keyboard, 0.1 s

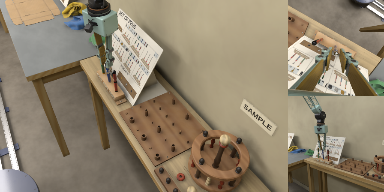R -173 712 933, 0 100 0, -77 0 64, 26. Camera 869, 0 71 71, 100 0 0

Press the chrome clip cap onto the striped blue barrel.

-
